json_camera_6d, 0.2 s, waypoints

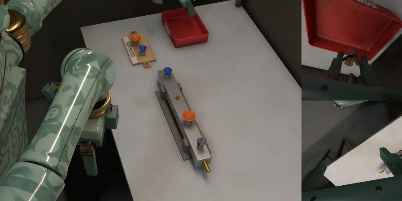R -108 91 896, -1 66 75, 11 -74 66, 110. L 131 -312 1494, 37 47 80, -39 -70 59, 33. Base. Camera 992, 1 -66 -75
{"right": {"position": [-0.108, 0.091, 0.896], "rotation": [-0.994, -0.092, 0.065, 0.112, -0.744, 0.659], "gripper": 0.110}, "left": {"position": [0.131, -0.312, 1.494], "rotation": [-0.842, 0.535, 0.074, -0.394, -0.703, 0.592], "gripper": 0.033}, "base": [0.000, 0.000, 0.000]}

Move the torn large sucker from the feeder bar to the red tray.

{"right": {"position": [-0.108, 0.091, 0.896], "rotation": [-0.994, -0.092, 0.065, 0.112, -0.744, 0.659], "gripper": 0.110}, "left": {"position": [0.133, -0.278, 1.534], "rotation": [-0.841, 0.535, 0.075, -0.394, -0.703, 0.592], "gripper": 0.000}, "base": [0.000, 0.000, 0.000]}
